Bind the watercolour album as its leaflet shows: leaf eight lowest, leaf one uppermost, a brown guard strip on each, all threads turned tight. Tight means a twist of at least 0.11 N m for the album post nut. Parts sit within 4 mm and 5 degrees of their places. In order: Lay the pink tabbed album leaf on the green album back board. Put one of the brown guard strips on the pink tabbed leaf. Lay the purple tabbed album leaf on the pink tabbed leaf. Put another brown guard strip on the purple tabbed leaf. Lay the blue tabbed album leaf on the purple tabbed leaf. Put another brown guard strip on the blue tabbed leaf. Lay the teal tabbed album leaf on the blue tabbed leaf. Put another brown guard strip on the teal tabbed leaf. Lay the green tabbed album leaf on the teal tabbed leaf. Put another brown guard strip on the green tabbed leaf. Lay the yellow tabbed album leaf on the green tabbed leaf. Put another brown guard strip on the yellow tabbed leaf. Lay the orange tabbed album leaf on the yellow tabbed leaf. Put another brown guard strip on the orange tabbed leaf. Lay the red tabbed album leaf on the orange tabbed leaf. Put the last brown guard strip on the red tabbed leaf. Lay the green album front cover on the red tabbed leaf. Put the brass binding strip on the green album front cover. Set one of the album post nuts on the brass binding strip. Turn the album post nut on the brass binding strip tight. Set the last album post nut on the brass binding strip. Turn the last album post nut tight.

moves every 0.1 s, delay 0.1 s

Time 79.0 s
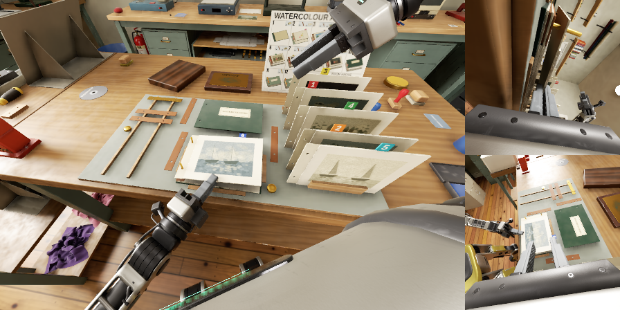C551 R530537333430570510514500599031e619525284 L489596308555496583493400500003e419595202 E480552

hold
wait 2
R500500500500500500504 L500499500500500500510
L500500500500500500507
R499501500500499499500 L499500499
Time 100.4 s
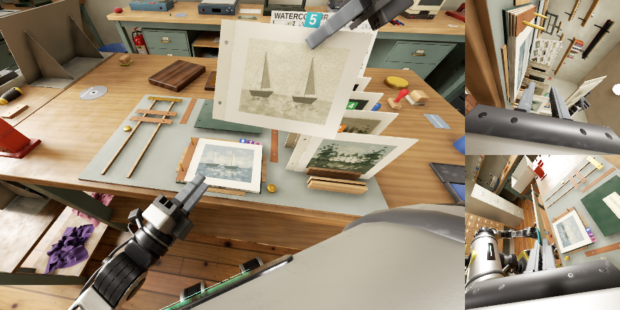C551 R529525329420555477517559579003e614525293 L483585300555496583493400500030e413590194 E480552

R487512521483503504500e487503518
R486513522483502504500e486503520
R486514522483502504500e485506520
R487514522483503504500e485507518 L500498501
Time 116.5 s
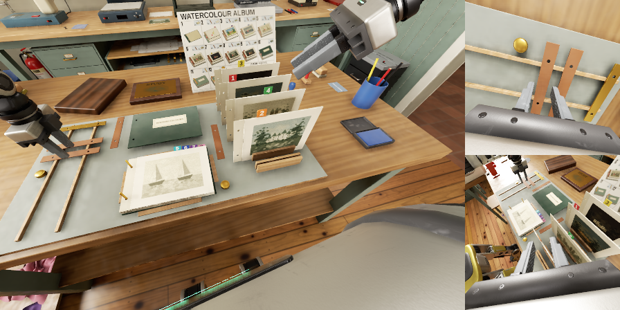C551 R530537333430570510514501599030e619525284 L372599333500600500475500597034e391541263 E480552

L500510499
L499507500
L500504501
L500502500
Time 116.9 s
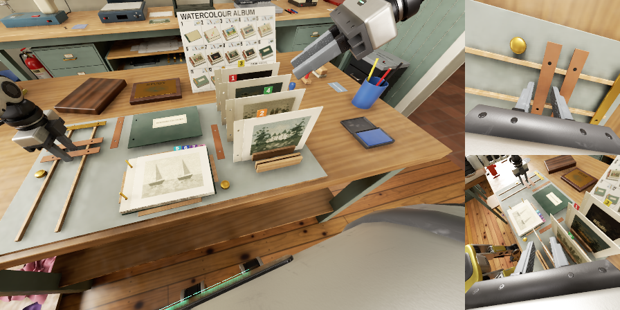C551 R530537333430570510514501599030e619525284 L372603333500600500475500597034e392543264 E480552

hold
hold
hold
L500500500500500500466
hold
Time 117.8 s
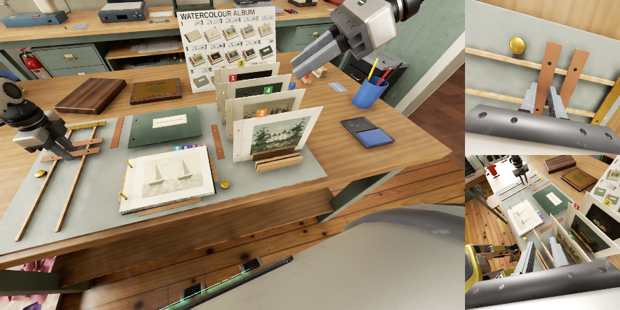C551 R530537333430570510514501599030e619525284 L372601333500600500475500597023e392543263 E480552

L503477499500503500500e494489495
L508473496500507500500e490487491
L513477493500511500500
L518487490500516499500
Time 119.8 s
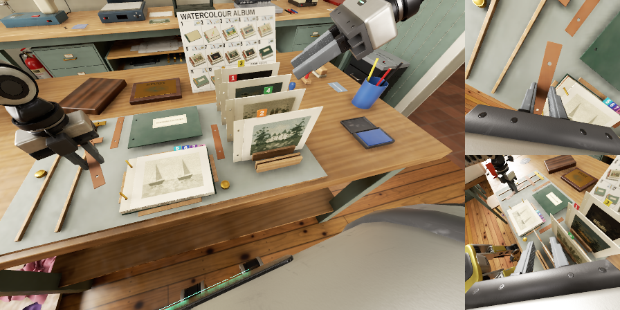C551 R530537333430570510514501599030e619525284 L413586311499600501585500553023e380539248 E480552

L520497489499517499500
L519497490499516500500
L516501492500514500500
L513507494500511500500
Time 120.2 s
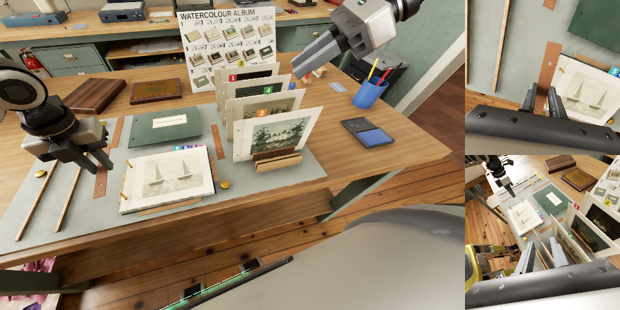C551 R530537333430570510514501599030e619525284 L422586306500600500596500529023e381539248 E480552

L509512495500508500500
L504514498
L501511499
L500505500
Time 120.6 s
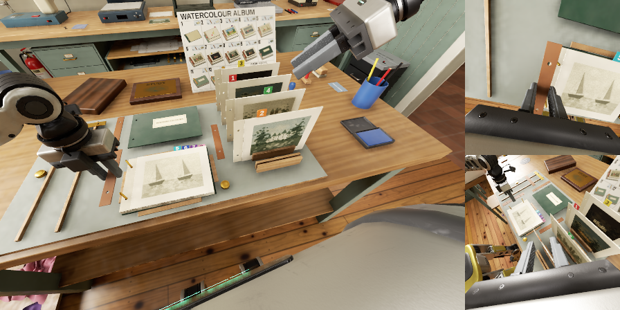C551 R530537333430570510514501599030e619525284 L424591305500600500597500524023e381541248 E480552

hold
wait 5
L501500500
L503501501
L505501501500501500500
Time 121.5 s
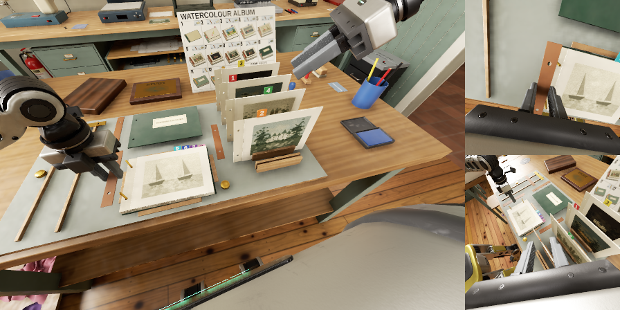C551 R530537333430570510514501599030e619525284 L425591306500600500597500524023e381542249 E480552

L505501501
L505500501
L505501502
L505501502
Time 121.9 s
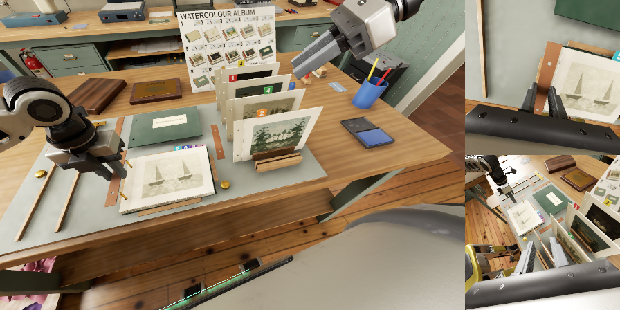C551 R530537333430570510514501599030e619525284 L427591306500600500597500523023e382542250 E480552

L505501501
L504502501
L503503501
L502504500
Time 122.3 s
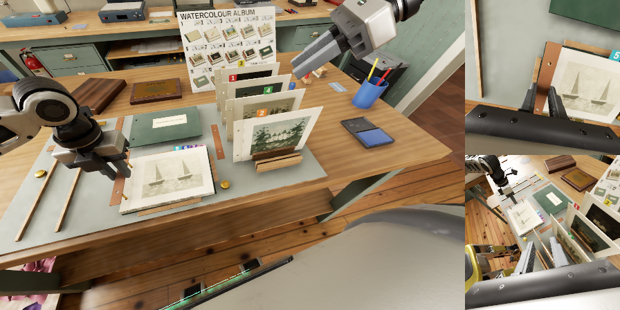C551 R530537333430570510514501599030e619525284 L429592307500600500597500523023e383543251 E480552

L501505500
L500505500
L500505500
L500506500
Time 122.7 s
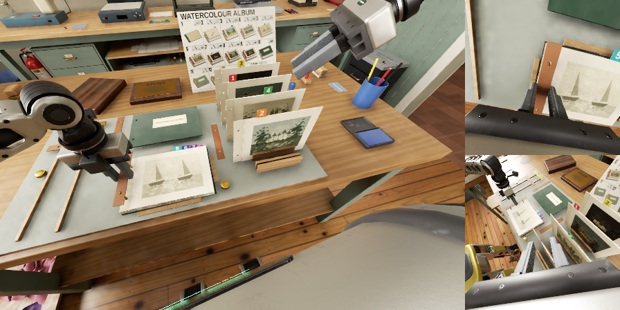C551 R530537333430570510514501599030e619525284 L429594307500600500597500524023e383544251 E480552

L500506500
L500505500
L500505500
L500505500
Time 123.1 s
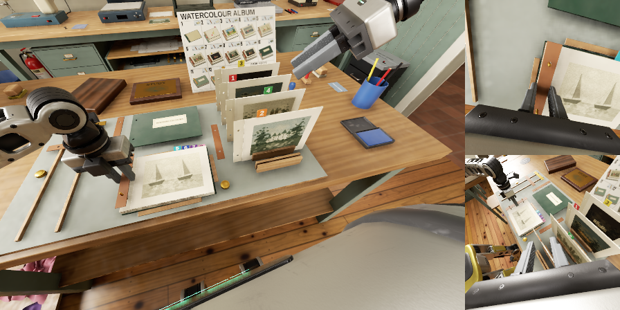C551 R530537333430570510514501599030e619525284 L429597307500600500597500523023e384545251 E480552

L500505500
L500505500
L500505500
L500504500
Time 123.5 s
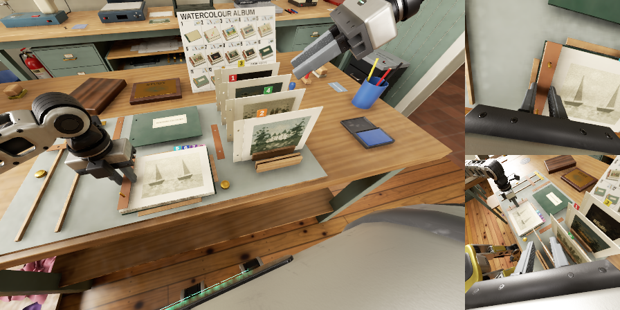C551 R530537333430570510514501599030e619525284 L429599307500600500597500523023e384546251 E480552

hold
hold
hold
L500501500500500500510
hold
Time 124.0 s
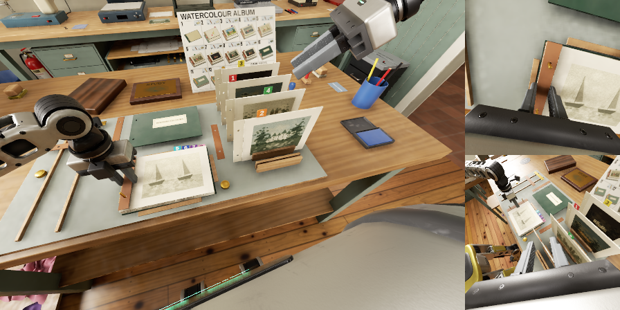C551 R530537333430570510514500599030e619525284 L429599307500600500597500524033e384546251 E480552

hold
hold
L500496500
L500485500
L502474500
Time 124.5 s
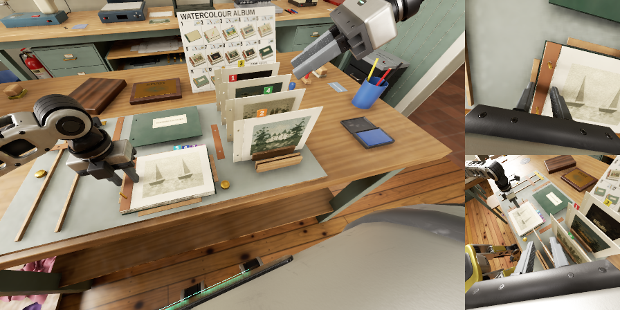C551 R530537333430570510514501599030e619525284 L429598307500600500597500523033e383544251 E480552

L507466499e500484507
L515467499e503485511
L524475499e508491516
L528482499e511493519
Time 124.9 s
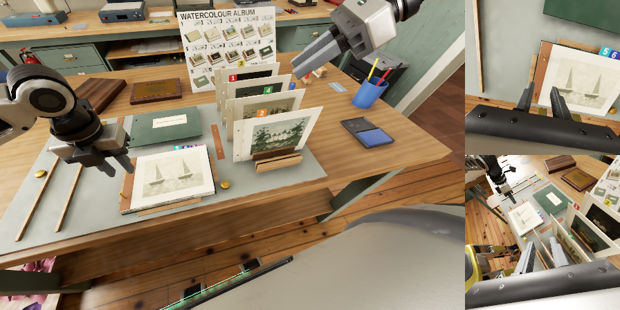C551 R530537333430570510514500599030e619525284 L435583306500600500597500523033e385539256 E480552

L527485499
L522489499
L517491499
L510494499
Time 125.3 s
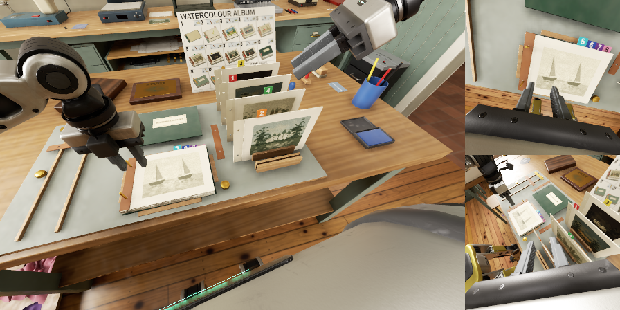C551 R530537333430570510514501599030e619525284 L445577306500600500597500524033e390537263 E480552

L504498500
hold
L500500500
L500500500
B500500504
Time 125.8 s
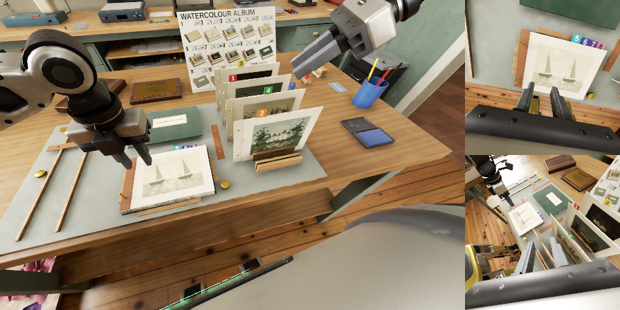C551 R530537333430570510514501599030e619525284 L447577306500600500597500523033e390537263 E480552

B500500516
B500500532
R498500500 B500500547
L499500499 B500500558
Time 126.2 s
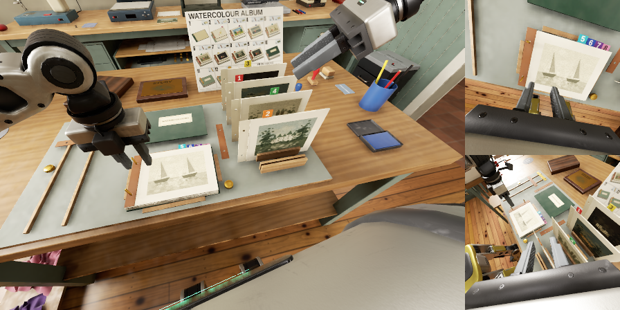C551 R530537333430570510514501599030e618525286 L446577306500600500597500523033e389537261 E480552

L499500499 B500500564
B500500566
R500500500 B500500563
B500500556
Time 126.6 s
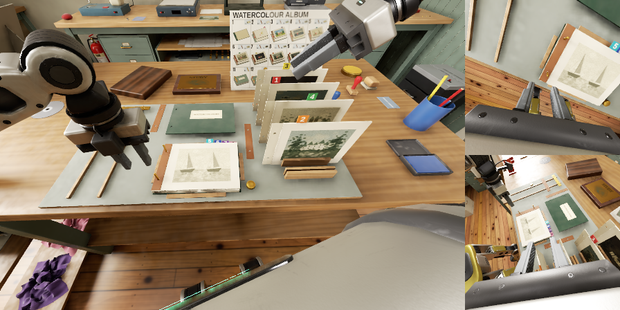C551 R530537333430570510514501599030e619525284 L446577306500600500597500524033e390537263 E480552

B500500545
B500500530
R501500500 B500500514
R502500500 L501500501
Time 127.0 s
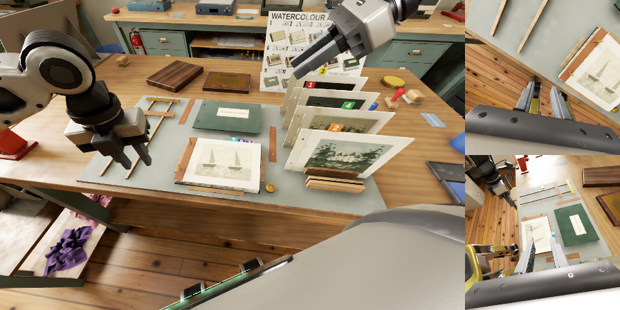C551 R530537333430571510514501599030e619525284 L446577306500600500597500523033e390537263 E480552

hold
hold
hold
R505501501500500498500 L505500502503498497497
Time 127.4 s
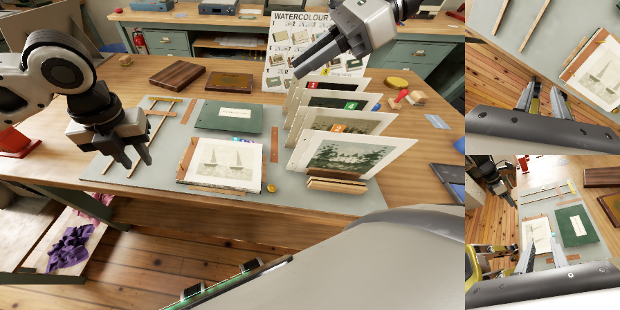C551 R530537333430570510514501599030e619525284 L446577306500600500597500523033e390537263 E480552

R512501501500500497500 L511500505506497494500
R516502501499500496500 L515500507508496492500
R518502502499500495500 L518500508510494490500
R521503503499500494500 L520499510512493489500
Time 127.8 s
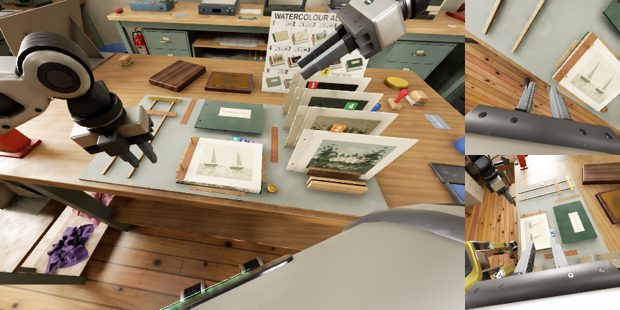C551 R537538334434575509514501599030e620525282 L453577309511599512595486529030e389539261 E480552

R524504503499500494500 L520499510512493489500
R527505503500500495500 L520499510512493488500
R527505503500500496500 L520499510512493488500
R527505503 L520498510512494489500
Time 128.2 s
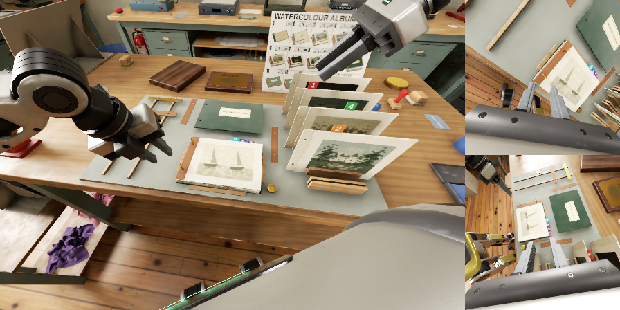C551 R548540335440579509514500599030e621525278 L462576313526591532587463534030e388545259 E480552

R526505503500500500500 L520498510512494489500
R526506503500500503500 L520498510512493488500
R525507503501500504500 L520497510511493488500
R524508503501500505500 L520497510512494488500
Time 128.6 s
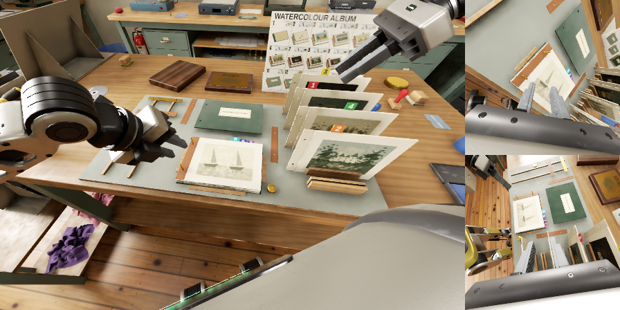C551 R559542336438578508514500599030e624524270 L469576317535580548576445534030e389551257 E480552

R523509502501500506500 L519497509512494488500
R521509501501500505500 L517496508512494488500
R519509501500500504500 L516495506512495488500
R517510500e502504492 L514494505512496487500
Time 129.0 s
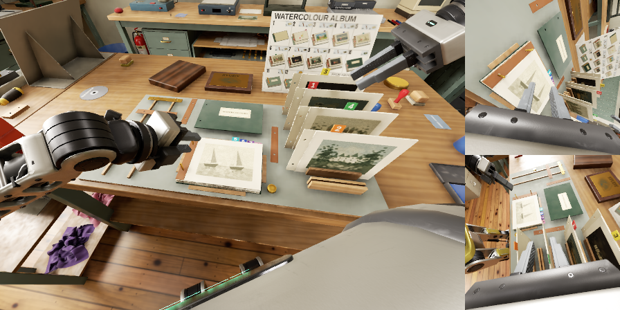C551 R569546337431572510514500599030e625524264 L478574321544560567560425528030e392560254 E480552

R516510499500500501500 L512492503511498487500
R514509499501500501500 L510490500511500487500
R513509499 L507489498511501486500
R511508499 L505488496511502486500
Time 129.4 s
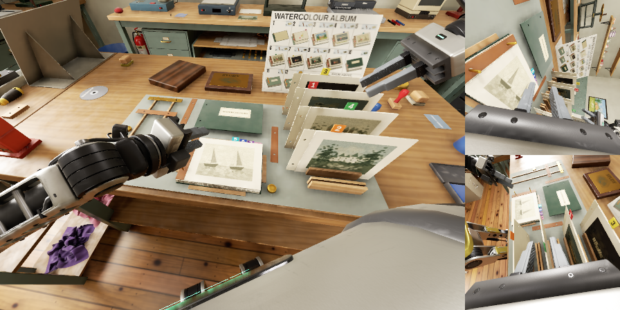C551 R575550337430571510514500599030e625525261 L483570322553540575545412516030e393569246 E480552

R509507498 L503487494511503486500
R507505499 L502486494511504486500
R506504499 L502487493511504486500
L501487493511504487500
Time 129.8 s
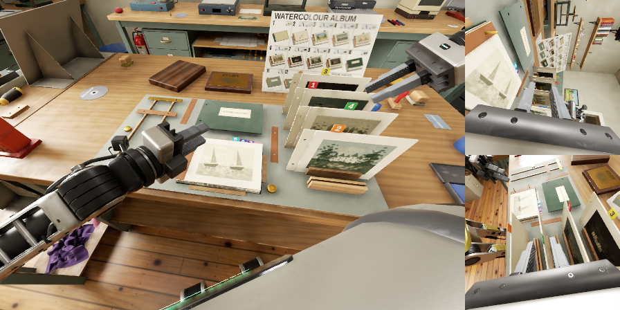C551 R579553336430571510514500599030e625524260 L484563319564512576522403497030e393575235 E480552

R501501500 L501486493511504487500
L501487493510504487500
L501488493509504488500
L501489494508503490500
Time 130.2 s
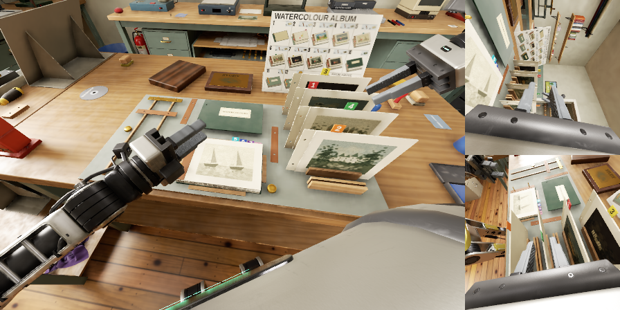C551 R580553336430571510514500599030e625524260 L485558316568491573505402483030e396580227 E480552

L500491495507503491500
L500494496505502493500
L500495497504501495500
L500497498502501497500
